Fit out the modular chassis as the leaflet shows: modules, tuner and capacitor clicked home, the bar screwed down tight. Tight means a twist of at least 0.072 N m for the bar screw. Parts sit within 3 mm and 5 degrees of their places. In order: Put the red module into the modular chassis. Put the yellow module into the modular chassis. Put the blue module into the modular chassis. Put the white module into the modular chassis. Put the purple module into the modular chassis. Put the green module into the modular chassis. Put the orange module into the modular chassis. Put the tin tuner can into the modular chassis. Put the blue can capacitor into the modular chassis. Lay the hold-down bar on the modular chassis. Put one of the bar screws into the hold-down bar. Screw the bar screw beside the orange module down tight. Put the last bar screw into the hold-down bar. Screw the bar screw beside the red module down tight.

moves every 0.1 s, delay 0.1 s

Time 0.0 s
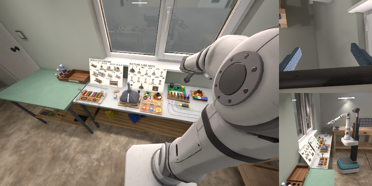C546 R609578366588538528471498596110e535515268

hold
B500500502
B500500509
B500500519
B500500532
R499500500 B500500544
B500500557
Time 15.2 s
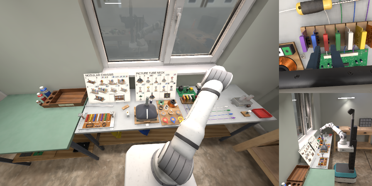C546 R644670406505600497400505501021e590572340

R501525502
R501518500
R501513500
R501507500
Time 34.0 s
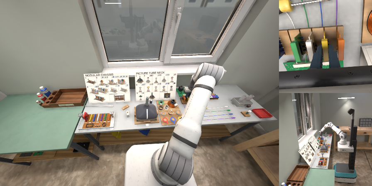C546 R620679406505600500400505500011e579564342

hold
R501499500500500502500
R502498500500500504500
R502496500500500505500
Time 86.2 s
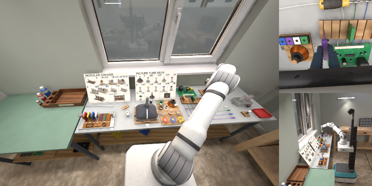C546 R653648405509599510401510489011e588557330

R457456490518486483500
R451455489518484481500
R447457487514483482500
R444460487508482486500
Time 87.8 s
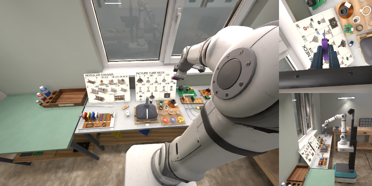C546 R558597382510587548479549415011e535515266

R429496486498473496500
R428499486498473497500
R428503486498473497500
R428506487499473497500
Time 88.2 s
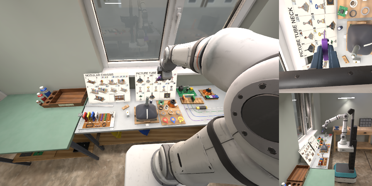C546 R529595376498588547515547413011e536516259

R428509488500473497500
R428513488500474497500
R429517488501474497500
R429520489501475498500
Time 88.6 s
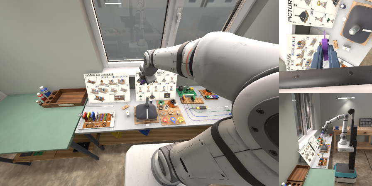C546 R500600371486588545547546425011e537515262

R430522490502475498500
R431525490502476498500
R432527490503476498500
R433530491503477498500
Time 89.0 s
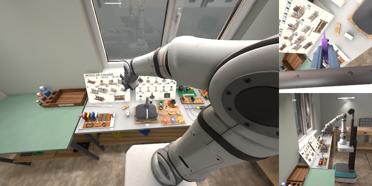C546 R473609366474587541571546447011e532515273

R435532491503478497500
R436536491501479496500
R438538490497480492500
R441542490492481488500
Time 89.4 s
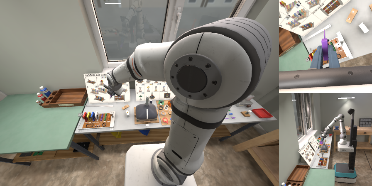C546 R447622362467588535586543473011e517519287

R444545490488482483500
R449549490485483480500
R456553490485484479500
R464558492487485482500
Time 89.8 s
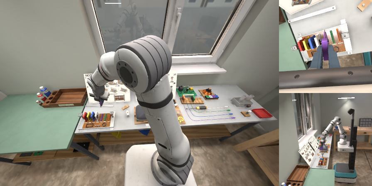C546 R425640357485598513598517491011e491533303

R475562494491487487500
R485559497494490493500
R494547498
R499530500
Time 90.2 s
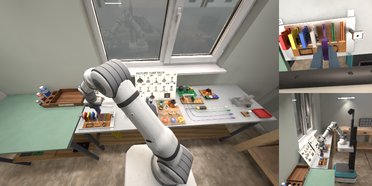C546 R416665355500600499600500507011e475549312

R501513500
R500503500
hold
hold
hold
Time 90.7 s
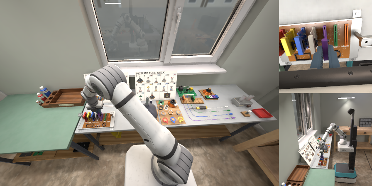C546 R416670355500600499600500507011e474551313

hold
R500502501
R500504501500500499500
R500505501
R500504501
R500504501501500500500
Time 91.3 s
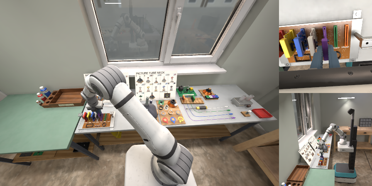C546 R416672356501600499600499507011e473552314

R500505501
R500505500
R500505500
R500506500
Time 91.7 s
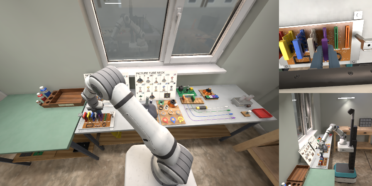C546 R416674356501600500600499507011e472553314

R500506500
R500507500
R500508500
R500509500
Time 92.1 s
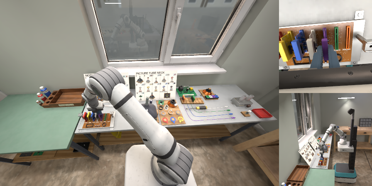C546 R416675356501600500600499507011e471554314

R500510501
R500512501
R500511500
R500500500
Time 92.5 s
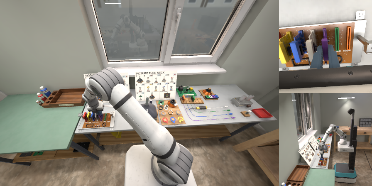C546 R415677356501600500600499507011e470555315

hold
hold
hold
hold
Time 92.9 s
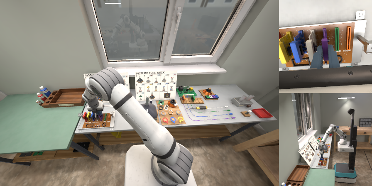C546 R416677356501600500600499507011e471555315

hold
R501499500
R501498500
R501497500
hold
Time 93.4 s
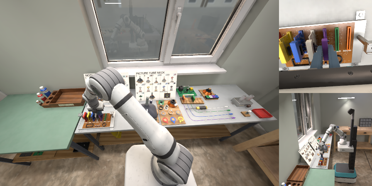C546 R416677356500600500600500507011e471554315

hold
R500499500500500500500
hold
hold
hold
R500500500
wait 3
R500500500500500500510
hold
hold
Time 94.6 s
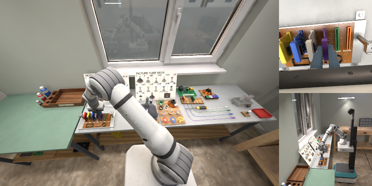C546 R416677356500600500600500507017e471555315

hold
hold
hold
R500485500
R503469500500501500500
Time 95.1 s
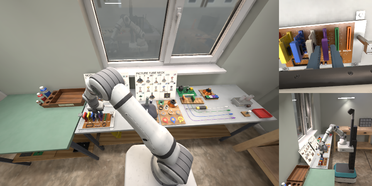C546 R416675356500600500600500507021e472554314

R514455502502505502500
R528452504504510505500
R538452507507514509500
R543454509509515513500
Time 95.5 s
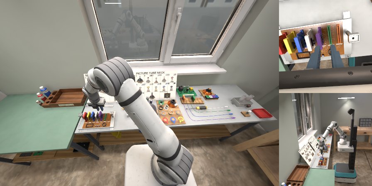C546 R425656358494600506600507495021e485539308

R544456510512516516500
R545457511513518517500
R547459510513519517500
R548460511512519516500
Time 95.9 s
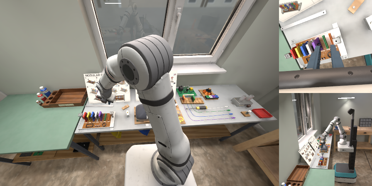C546 R443639362474593527591532474021e508523295

R551462511507520512500
R553464510502521508500
R555467510498522505500
R557469510496523504500
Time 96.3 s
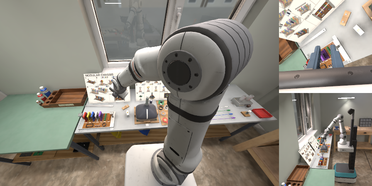C546 R465624366472587540575546452021e525517282

R559471511496524504500
R560474511496525504500
R561477512496525503500
R561480512497526503500
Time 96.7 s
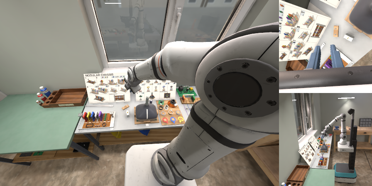C546 R489613371480588544551547428021e534515271

R562483513498526504500
R564485513498527504500
R565488514498527504500
R565492515499527504500
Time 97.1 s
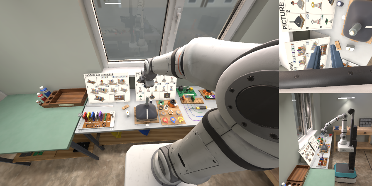C546 R514606376491588547518547414021e536515265

R565496516500527505500
R565499516500527505500
R565504516500527505500
R565508516501527505500
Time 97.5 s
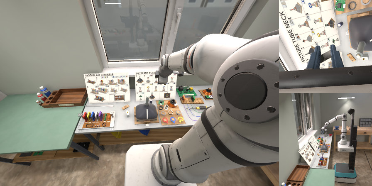C546 R541606382502588548481547414021e535515269

R564511517502526505500
R564514517502526505500
R563517517503525505500
R562520517504525505500
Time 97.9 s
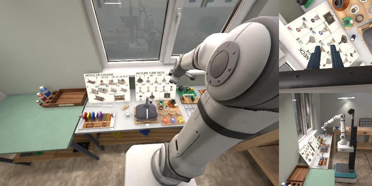C546 R566611388512587548448547429021e539516280

R560523517504524506500
R559526517504523506500
R558529517504522506500
R556532516502522506500
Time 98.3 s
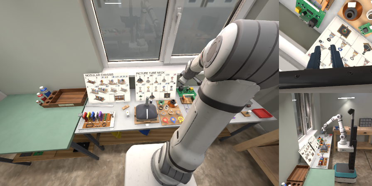C546 R590621394520585548424545453021e547520294

R554535516498521507500
R553538515492520509500
R551540513486520512500
R548541512482519514500
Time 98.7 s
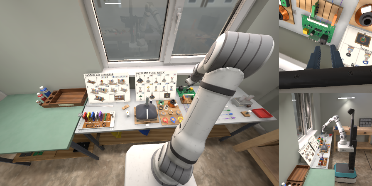C546 R611636400521592533408530473021e561530313

R546543511481518513500
R544544510482517512500
R539547509486516509500
R533548507490513506500
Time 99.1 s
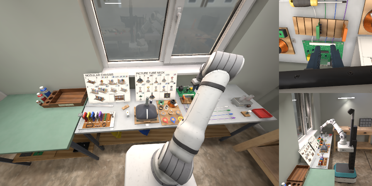C546 R629654404508599506401509492021e578552332

R520542505494509503500
R509532502
R501517501
R499506500
